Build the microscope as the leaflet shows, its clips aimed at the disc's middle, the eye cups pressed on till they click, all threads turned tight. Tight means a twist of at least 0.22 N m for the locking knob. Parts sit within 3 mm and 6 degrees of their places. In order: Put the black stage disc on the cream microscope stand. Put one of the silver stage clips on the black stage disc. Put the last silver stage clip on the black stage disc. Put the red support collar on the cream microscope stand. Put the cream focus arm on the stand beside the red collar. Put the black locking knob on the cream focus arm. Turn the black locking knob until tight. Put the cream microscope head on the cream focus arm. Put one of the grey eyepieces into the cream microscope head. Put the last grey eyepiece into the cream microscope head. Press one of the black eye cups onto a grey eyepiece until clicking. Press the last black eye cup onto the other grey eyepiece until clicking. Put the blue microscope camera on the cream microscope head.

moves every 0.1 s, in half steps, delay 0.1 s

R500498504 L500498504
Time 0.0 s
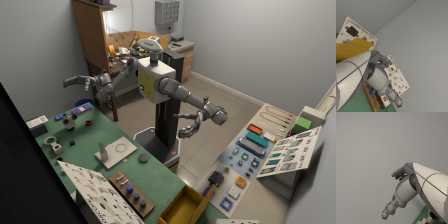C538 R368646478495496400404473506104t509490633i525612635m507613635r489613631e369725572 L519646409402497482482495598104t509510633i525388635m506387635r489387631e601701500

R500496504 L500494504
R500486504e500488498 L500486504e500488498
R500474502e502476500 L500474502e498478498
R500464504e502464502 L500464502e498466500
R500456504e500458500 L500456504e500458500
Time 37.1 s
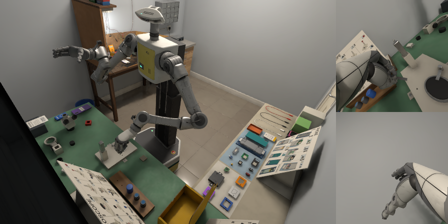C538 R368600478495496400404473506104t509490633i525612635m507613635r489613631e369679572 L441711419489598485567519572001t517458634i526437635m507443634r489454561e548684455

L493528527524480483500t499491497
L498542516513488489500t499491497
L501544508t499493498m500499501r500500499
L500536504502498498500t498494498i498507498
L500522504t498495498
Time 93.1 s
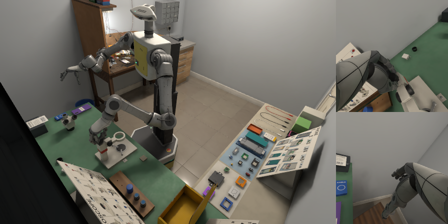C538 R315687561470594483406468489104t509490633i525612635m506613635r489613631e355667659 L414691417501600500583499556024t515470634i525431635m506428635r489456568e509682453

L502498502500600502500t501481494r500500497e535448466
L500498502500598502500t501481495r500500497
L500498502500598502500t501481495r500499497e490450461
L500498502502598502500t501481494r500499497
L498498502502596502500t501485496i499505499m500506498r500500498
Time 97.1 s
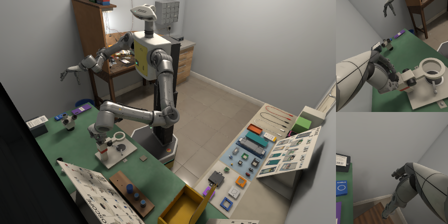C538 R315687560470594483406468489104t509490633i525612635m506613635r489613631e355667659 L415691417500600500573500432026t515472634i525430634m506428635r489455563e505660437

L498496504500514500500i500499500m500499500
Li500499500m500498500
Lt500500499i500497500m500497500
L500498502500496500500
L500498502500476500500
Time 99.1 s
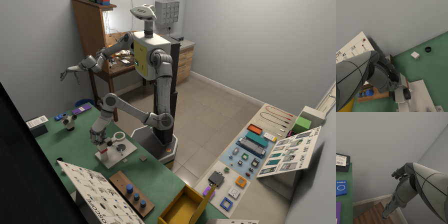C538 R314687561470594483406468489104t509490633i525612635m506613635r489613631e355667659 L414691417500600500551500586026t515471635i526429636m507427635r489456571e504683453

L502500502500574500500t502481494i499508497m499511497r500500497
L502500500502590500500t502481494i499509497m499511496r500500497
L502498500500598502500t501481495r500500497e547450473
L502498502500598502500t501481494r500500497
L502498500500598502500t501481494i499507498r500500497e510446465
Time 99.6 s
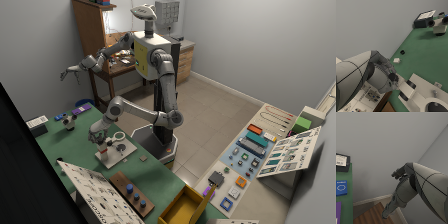C538 R315687561470594483406468489104t509490633i525612635m506613635r489613631e355667659 L414691417501600500598499522024t515470634i526431635m506428635r489456566e517671446

L500498500502598502500t501480494r500500497
L500498500502598502500t501481494r500499497e462456466
L498498500502596502500t501485496i499505499m500507498
L498496502502584502500t500495499i500501500m500502500r500500501
L498496502500564502500t500499500i500499500m500499500r500501502
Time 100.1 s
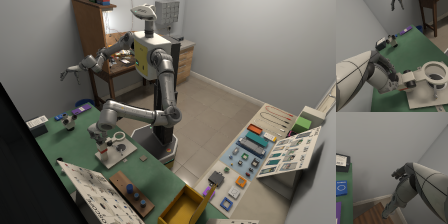C538 R315687560470594483406468489104t509490633i525612635m506613635r489613631e355667659 L415691417500600500580500440024t515471634i526432635m506429635r489455563e508660438

L498498502500538502500t500500499
Lt500500499i500499500m500499500
Lt500499500i500498500m500498500
Lt500501500i500497500m500496500
L498496504500496500500t500501500i500497500m500497500
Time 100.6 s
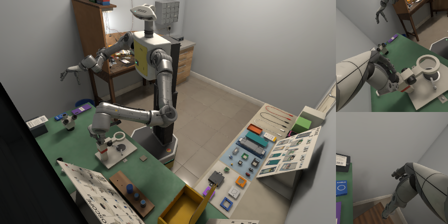C538 R315687561470594483406468489104t509490633i525612635m506613635r489613631e355667659 L415691417499600500569500427029t515474634i526429635m506427635r489456565e504659437

L498496502500476500500
L500498502500450500500
L502498502500426500500
L502498504500410500500e551534529
L502498504498404502500t500499500
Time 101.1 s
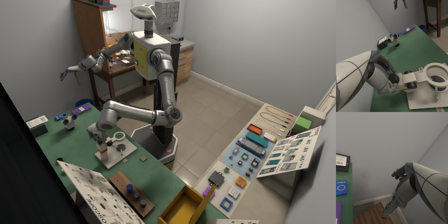C538 R315687561470594483406468489104t509490633i525612635m506613635r489613631e355667659 L414691417501600501596499472033t514475634i526427635m506425635r489456565e514663441

L500498502498404502500i500498500r500500503e524548534
L498498502500402500500i500497500m501499500r500500505
L498498502500402500500r500500505e475556533
L500498502498402500500t500501500
L500498502498404500500t500499500m500501500r500500502
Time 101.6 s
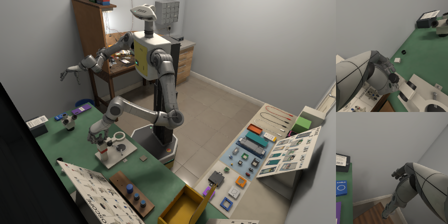C538 R315687561470594483406468489104t509490633i525612635m506613635r489613631e355667659 L414691417500600502581499559034t514475634i526424635m507424635r489456570e514676449

L500498502498418500500t501496500i500504500m500505500
L500498502498438498500t501492501i500507501m500508501
L500498502498464498500t501491501i500510501
L500498504498492498500t500496499i499499500m500501499
L502500504500522498500t501489496i499500499m500504497r500500497
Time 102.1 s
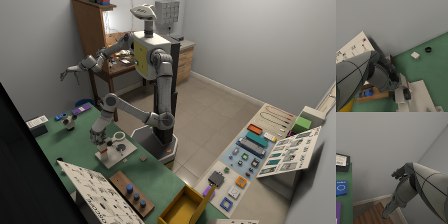C538 R314687561470594483406468489104t509490633i525612635m506613635r489613631e355667659 L414691417498600500545500589026t515471635i526430636m507428637r489456571e503683453

L502502502500550498500t501485494i499502497m499507495
L502498502500574498500t500490497m500506498r500500497
L502498502500590500500t500488497m500506498r500500497
L500498500500596502500t500487496i499504499m500507497r500500497
L500498502500598502500t501484495i499504499m500508497r500500497e531444468
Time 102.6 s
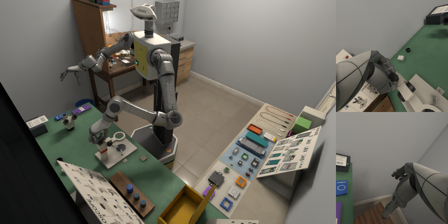C538 R315687561470594483406468489104t509490633i525612635m506613635r489613631e355667659 L415691417501600500588499548025t515470634i525429634m507428635r489456567e514675449

L500498502500598502500t500484495r500499497
L500496502502598502500t501482495i500506499m500509497r500499497e484452466
L498496502502598502500t501482495r500499497
L498496502502596502500t500487496i500504499m500507498
L498496504502584502500t500495499i499500500m500502500r500500501
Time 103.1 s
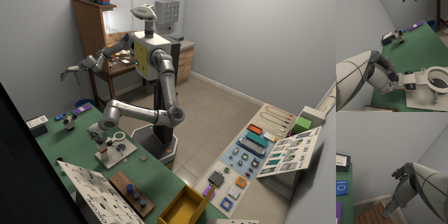C538 R315687560470594483406468489104t509490633i525612635m506613635r489613631e355667659 L415691417500600500588499452024t515470634i526431634m507429634r489455562e512659438

L498496504502564502500t500499500i499499500m500499500
L498496504500536502500t500499500i500498500m500498500
L498496504500514500500t500499500i500498500
Lt500499499i500498500m500498500
hold
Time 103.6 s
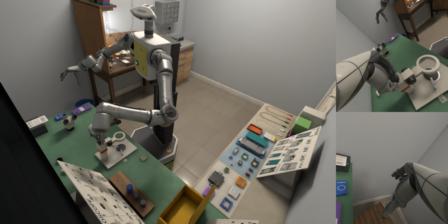C538 R315687561470594483406468489104t509490633i525612635m506613635r489613631e355667659 L415691417500600500569500427030t515473634i525428634m507427634r489455563e505657436

L498498502500496500500i500500499
L498498502500476500500i500501500
L500498504500450500500
L502498504500426500500t501497499e551524523
L502498504500410500500t501496499
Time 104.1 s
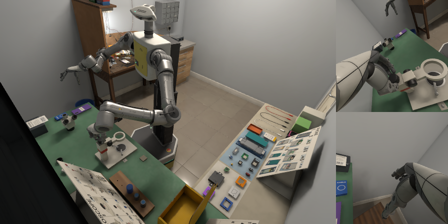C538 R315687560470594483406468489104t509490633i525612635m506613635r489613631e355667659 L414691417500600500589500455031t515474633i525428634m507426634r489455563e512659438

L500498504498404502500e544538531
L500498504498402502500
L498498502500402502500t500497500e501552532
L498498502498402500500
L498498502498402500500
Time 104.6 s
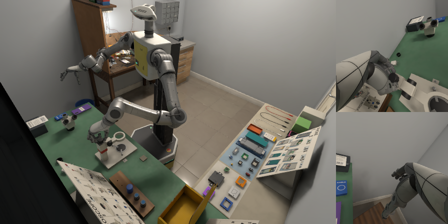C538 R315687561470594483406468489104t509490633i525612635m506613635r489613631e355667659 L414691417500600501590500543029t515472633i525428634m507426634r489455563e518671446

L500498502498404500500t500502501i501498501m500500501r500501508
L500498502498418498500t499503501i501496501m500503501
L500498502498436498500m500504501
L500498502498464498500t500502500m500505500
L502500504500492498500t500496500i499501500m500502499
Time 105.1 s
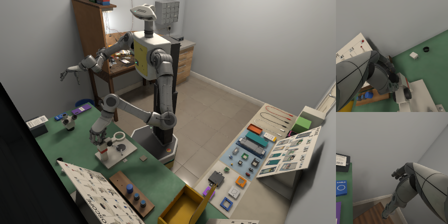C538 R314687561470594483406468489104t509490633i525612635m506613635r489613631e355667659 L414691417499600500545500589032t514475634i526425635m507428636r489456571e505680451

L502500504500522498500t501488498i499505499m500505498r500500498
L502498502500548498500t502481495i499509498m500508496r500500497
L502498502500574500500t501482495i499508498m500510496r500500497
L502498502500592502500t501482495i499507499m500511496r500500497
L502498502500598502500t501483495r500500497e548448475
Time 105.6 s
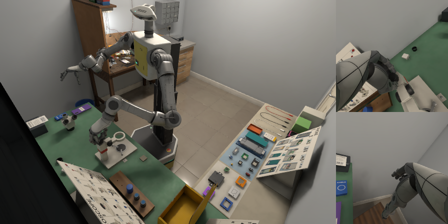C538 R315687561470594483406468489104t509490633i525612635m506613635r489613631e355667659 L414691417501600500583499555024t515470634i525430634m507428635r489456568e516673447

L500498502500598502500t501483495r500500497
L500498502500598502500t501482495r500500497
L500498502500598502500t501482495r500499497e482452468
L500498502502598502500t501481495i500504499r500499497
L500498502502596502500t501486496i500503499m500507498
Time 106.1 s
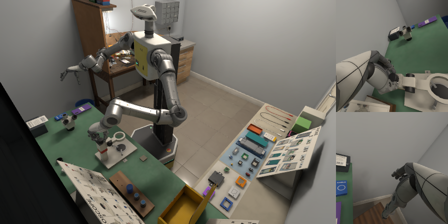C538 R315687561470594483406468489104t509490633i525612635m506613635r489613631e355667659 L415691417500600499597499476024t515470634i525431635m507429635r489456563e518661440

L498498502502582502500t500495499i500501500m500502499r500501501
L498498504500564500500t500500499i500499500m500499500r500501502
L498496504500536500500t500500499
L498496504500514500500t500499500i500498500m500499500
L500498504t500499500m500498500
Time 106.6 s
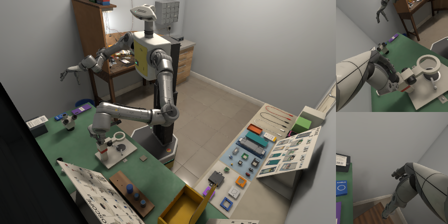C538 R315687560470594483406468489104t509490633i525612635m506613635r489613631e355667659 L415691417499600500569500428029t515474634i525430635m507428635r489456564e506655435

Lt500501500i500497500m500496500
L500498502500496500500m500497500
L498498502500474500500
L500498502500450500500
L502498504500428500500e551522521
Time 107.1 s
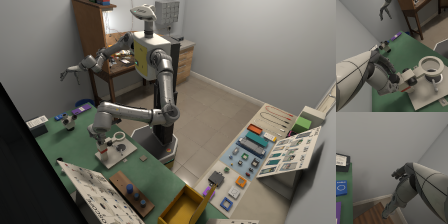C538 R314687560470594483406468489104t509490633i525612635m506613635r489613631e355667659 L414691417500600500581500442034t514476634i525427635m507425635r489456564e510656436

L502498504500410500500t500499500
L502498504500402502500
L500498502498402502500i500499500m500499500r500500502e530542531
L500498502498402502500i500498500r500500504
L500498502500402500500r500500505e479562530
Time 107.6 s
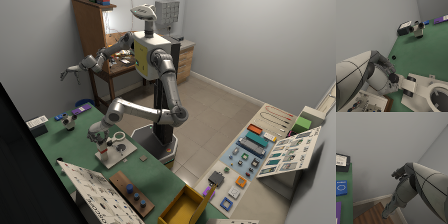C538 R315687561470594483406468489104t509490633i525612635m506613635r489613631e355667659 L414691417500600501597500526034t514475634i525426635m507424635r489456566e520665444

L500498502498402500500i500498500r500500505
L498498502498404500500i500500501m500501500r500500504
L500496502498418500500t501496500i500504500m500505500
L500498502498436498500t501492500i500507500m500508500
L500498502498464498500t501491501i500505500m500505500
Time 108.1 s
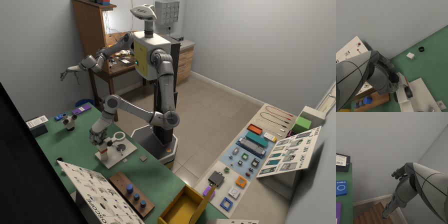C538 R315687561470594483406468489104t509490633i525612635m506613635r489613631e355667659 L414691417499600501549500587028t515472634i525428635m507427635r489456572e508678449

L502500502498492498500t500502501i500504501m500499500
L502500502500522498500t500497499i500501500m500503499
L502500502500550498500t501489496i499504498m499507497r500500497
L502500502500574498500t502481494i499507497m499511496
L504498502500590500500t502480494i499507497r500500497
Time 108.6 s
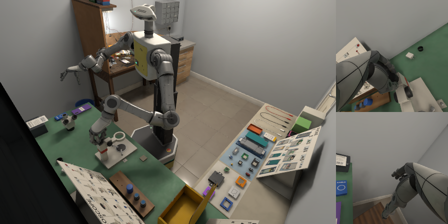C538 R315687561470594483406468489104t509490633i525612635m506613635r489613631e355667659 L414691417501600500572499569024t515470634i525431635m506428635r489456569e514674447

L502496502500598502500t502481495i499507498m500510497r500500497
L502496502500598502500t501481495r500500497
L502496502500598502500t501481495r500500497e505444469
L500496500502598502500t501481494r500500497
L500496500502598502500t501481494r500499497
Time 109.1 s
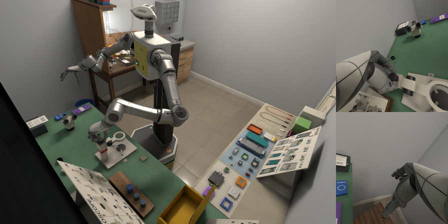C538 R315687561470594483406468489104t509490633i525612635m506613635r489613631e355667659 L415691417501600500599499485024t515470634i525431634m507429635r489456565e519658439

L498496502502596502500t501485496i499505499m500508498r500500498e439476474
L498496502502582502500t500495499i500502500m500503499r500500501
L498496502502564502500t500499500i500499500m500499500
L498496502500538502500t500500499r500500502
Lt500500499i500498500m500499500
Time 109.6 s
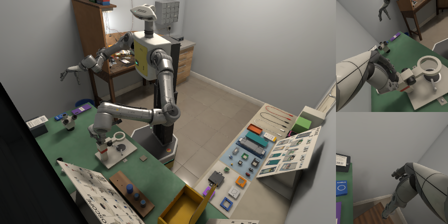C538 R315687560470594483406468489104t509490633i525612635m506613635r489613631e355667659 L415691417499600500570501428027t515473634i525430635m507428635r489456565e507654435

Lt500499500m500498500
Lt500501500i500497500m500496500
L500496504500496500500t500501500i500497500m500496500
L500498504500476500500t500501500
L500498502500452500500
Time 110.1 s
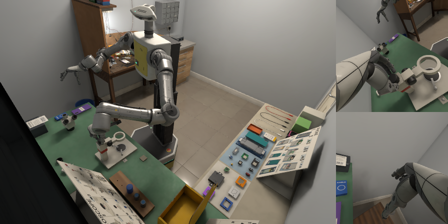C538 R315687561470594483406468489104t509490633i525612635m506613635r489613631e355667659 L414691417500600500574501433034t514476634i526427635m507424635r489456565e508654435

L502498502500428500500
L502498504500410500500
L500498504500402500500i500499500r500500502e549528527
L500498502498402502500i500498500r500501504
L498498502498402502500r500501504e507554529
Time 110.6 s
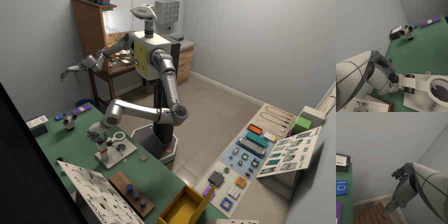C538 R315687561470594483406468489104t509490633i525612635m506613635r489613631e355667659 L414691417501600501600499508034t514475634i526426635m507423635r489456567e521659441

L498498502498402502500i500498501r500500504
L500498502498402500500
L500498502498404500500t500498500i500501500m500502500
L500498502498418500500t501495500i500505500m500505500
L500498504498436498500t501492500i500506500m500509500
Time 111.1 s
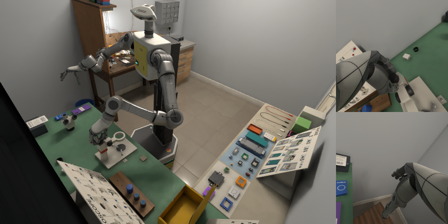C538 R315687561470594483406468489104t509490633i525612635m506613635r489613631e355667659 L414691417499600501564500577033t514474634i526425635m507425635r489456571e515672446

L500498504498464498500t501496500i500505500m500505500
L502498502500492498500t500501500i500506500m500500499
L502498502500522498500t500496499i500502499m500504498
L502498502500550498500t501488497i499505498m500508497r500500498
L502498504500574500500t502480494i499508497m500511496r500500497
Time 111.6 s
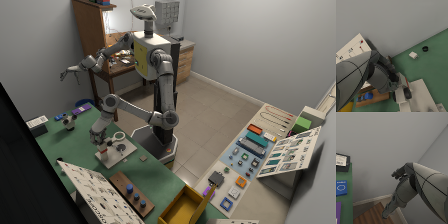C538 R315687561470594483406468489104t509490633i525612635m506613635r489613631e355667659 L414691417500600500560500580025t515471634i526430635m507428635r489456571e512673446

L502498504500590500500t502479494i499509498r500500497
L502498502500596502500t502480494m499511496r500500497
L502498502500598502500t502480494r500500497e527440475
L500496502500598502500t502480494r500500497
L500496502500600502500t502481494r500500497e479452470
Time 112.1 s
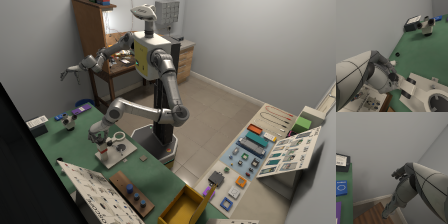C538 R315687561470594483406468489104t509490633i525612635m506613635r489613631e355667659 L415691417501600500600499504023t515470634i526432635m506429635r489456566e522658440

L500496502502600502500t502480495m500510497r500499497
L498496502502596502500t501485496i499505498m500508498r500500498
L498496502502582502500t500495499i500502499m500502499r500500501
L498496504502564502500t500499500i500499500m500499500
L498496504500538502500t500500499r500500502
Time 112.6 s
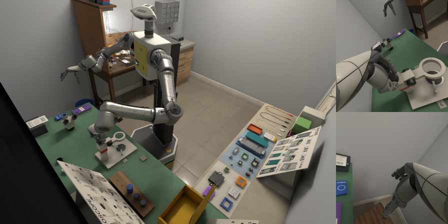C538 R315687560470594483406468489104t509490633i525612635m506613635r489613631e355667659 L415691417500600500573500432026t515472634i526432635m506429635r490456564e509651434

Lt500499499i500499500m500499500
Lt500499499i500498500m500498500
Lt500501500i500496500m500496500
Lt500502500i500495500m500496500
L500498502500496500500i500497500
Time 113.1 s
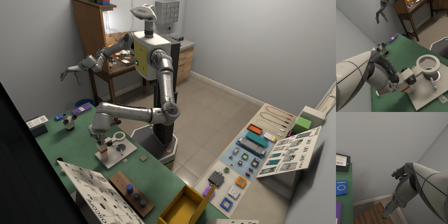C538 R315687561470594483406468489104t509490633i525612635m506613635r489613631e355667659 L414691417499600500569501427033t514475634i526427635m506425635r489456565e507651434

L500498502500476500500t500501500
L500498502500450500500
L502498502500426500500e552512516
L502498502500410500500t500499500i500498500r500500502
L502498504500404500500i500497500r500501504e551524525
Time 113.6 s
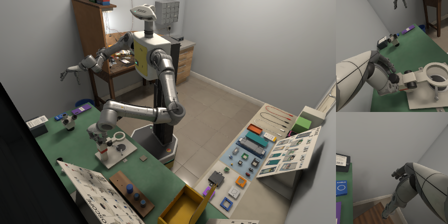C538 R315687561470594483406468489104t509490633i525612635m506613635r489613631e355667659 L414691417501600501596499472035t514476634i526426635m506424635r489456565e518653437

L500498504498402502500r500501505
L498498504498404502500i499499500m501499500e509552527
L498498502498404502500r500500502
L500498502498400500500
L500498502498404500500t500499500i500501500m500502500r500500501
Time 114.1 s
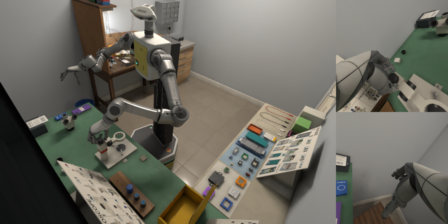C538 R315687561470594483406468489104t509490633i525612635m506613635r489613631e355667659 L414691417500600501581499559036t514475634i525423635m507423635r490457571e519666444

L498498502498418500500t501495500i500504500m500505500
L500498502498436498500t501492500i500508500m500509500
L500498504498464498500t501491500i500510500m500505500
L502498504500492498500t500502500i500504500m500500499
L502500504500522498500t500497499i500501499m500504498
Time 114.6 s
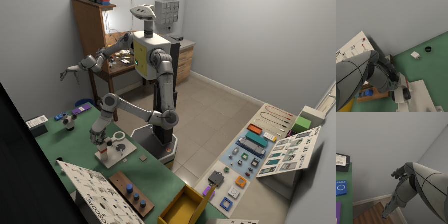C538 R315687561470594483406468489104t509490633i525612635m506613635r489613631e355667659 L414691417499600501546500589026t515471635i526430636m507427636r490457571e509673446

L502500502500550498500t501489497i499504498m499508497r500499498
L502498502500574500500t502481495i499508498m499511497r500500497
L502498504500590500500t502480495i499509498m499511497r500500497
L502498502500598502500t502480495r500500497
L502498502500600502500t501481494m500511496r500500497e527436475
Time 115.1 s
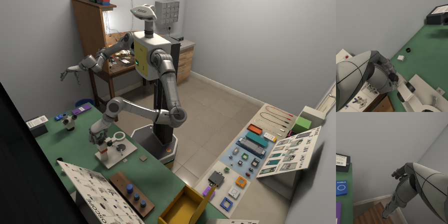C538 R315687561470594483406468489104t509490633i525612635m506613635r489613631e355667659 L414692417501600500592499539023t515470634i526432635m506429635r490457568e522661442

L502498502500598502500t501481494r500500497
L500498500500598502500t501481494r500500497e477454472
L500496500502598502500t501480494r500499497
L500496502502596502500t501485496i499505498m500508497r500500498
L498496502502584502500t500495499i500501500m500502500r500500501
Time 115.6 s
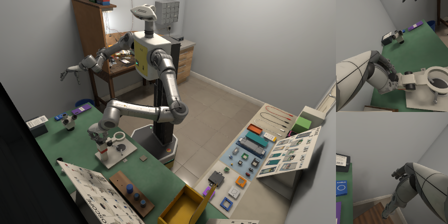C538 R315687561470594483406468489104t509490633i525612635m506613635r489613631e355667659 L415692417500600500588500452023t515471634i526432635m506430635r490456563e515650435

L498496502500566502500t500499500i500499500m500499500
L498496504500536500500t500500499i500499500
L498496504t500499500i500499500m500498500
Lt500499500i500499500
Lt500501500i500497500m500496500
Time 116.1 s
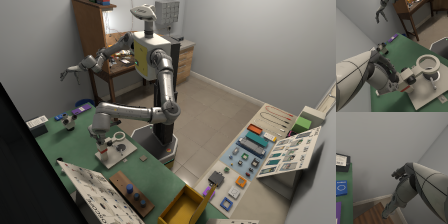C538 R315687560470594483406468489104t509490633i525612635m506613635r489613631e355667659 L415691417500600500569500428029t514474634i526431635m506428635r490456565e508649433

Lt500502499i500495500m500496500
L500498502500498500500i500496500
L500498502500480500500t500501499
L500498502500454500500
L502498502500428500500
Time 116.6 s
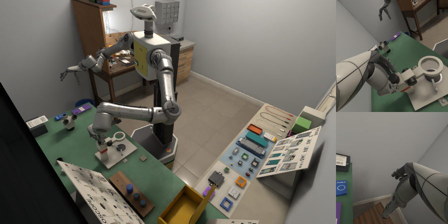C538 R314687560470594483406468489104t509490633i525612635m506613635r489613631e355667659 L414692417500600500580500440035t514476633i526426635m506424635r490456565e512650434

L504498502500412500500t500499501e563512521
L502496504498404502500i500498500r500500503
L500498504498402502500r500500505e537532524
L498498504498402502500m501500500r500500505
L498500502498402502500e487564526
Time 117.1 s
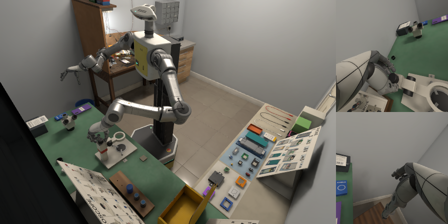C538 R315687561470594483406468489104t509490633i525612635m506613635r489613631e355667659 L414691417500600501597499524035t514476634i526424635m506424635r490456569e524655440

L500498502498402500500r500500502
L500498502498402500500t500498500m500501500
L500498502498416500500t501495500i499504500m500505500
L500498502498434498500t501492500i499507500m500508500
L500498502498462498500t501495500i500510500m500505500
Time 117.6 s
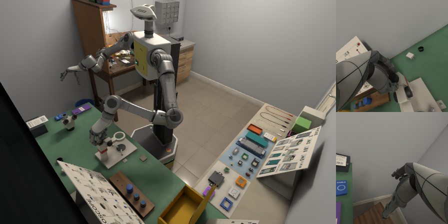C538 R315687561470594483406468489104t509490633i525612635m506613635r489613631e355667659 L414691417499600501555500584030t515472634i526426635m507427635r489456571e515669444

L500498502498488498500t500501500i500504501m500500499
L502498504500520498500t501495499i500499500m500503499
L502498504500548498500t501487497i499502499m500507498r500500498
L502498504500572500500t502480495i499507497m500511497r500500497
L502498502500588500500t502479494i499509497m499511496r500500497
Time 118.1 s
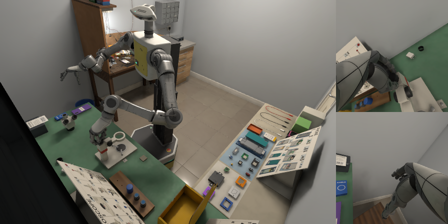C538 R315687561470594483406468489104t509490633i525612635m506613635r489613631e355667659 L414691417500600500571500571025t515470634i526430635m507428636r489456569e517666443

L502498502500596500500t502479494m499512496r500500497
L502498502500598502500t502479494r500500497
L500498502500600502500t502479494r500500497e503440475
L500498502502600502500t502479494r500500497
L500498502502598502500t502479493r500499497e451476475
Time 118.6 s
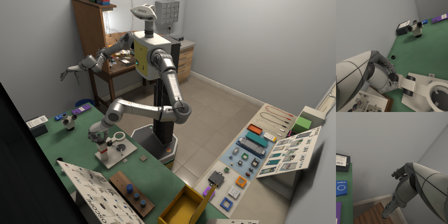C538 R315687561470594483406468489104t509490633i525612635m506613635r489613631e355667659 L415692417501600499599499487024t515470634i526431635m506429635r490456565e522649437

L500498502502596502500t501483495i499506498m500509497
L498496502502584502500t500493499i499502500m500503499r500500501
L498496504502568502500t500500501i500499500m500499500
L498496504500540500500t500499500
L498498504500514500500t500500499i500499500m500499500
